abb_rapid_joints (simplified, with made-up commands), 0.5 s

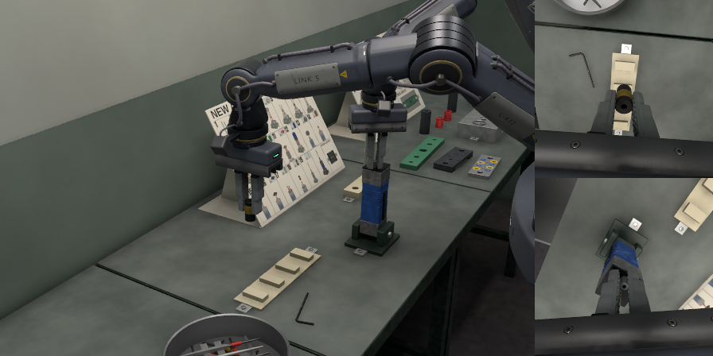R joints -39 51 -3 81 -15 62 -70, 458 78 200, 0 0 -100, 90 43 0, 9. L joints 16 49 10 51 -28 78 -105, 612 370 210, 0 0 -100, 98 -19 0, 18. Torso joints 542. Base. Camera 179 1306 721, 36 -84 -41, -92 -39 -2
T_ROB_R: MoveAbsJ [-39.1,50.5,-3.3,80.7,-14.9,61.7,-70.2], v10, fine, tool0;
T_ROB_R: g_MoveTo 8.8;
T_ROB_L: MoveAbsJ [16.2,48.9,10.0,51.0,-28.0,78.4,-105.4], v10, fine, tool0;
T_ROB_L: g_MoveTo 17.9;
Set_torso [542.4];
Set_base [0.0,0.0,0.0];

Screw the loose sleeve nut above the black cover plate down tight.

T_ROB_R: MoveAbsJ [-48.4,52.7,-19.6,79.3,-0.8,61.0,-13.4], v150, fine, tool0;
T_ROB_R: g_MoveTo 0.0;
T_ROB_L: MoveAbsJ [16.1,48.9,10.0,50.8,-28.0,78.6,-105.4], v10, fine, tool0;
T_ROB_L: g_MoveTo 12.0;
Set_torso [541.5];
Set_base [-0.1,-0.2,0.0];
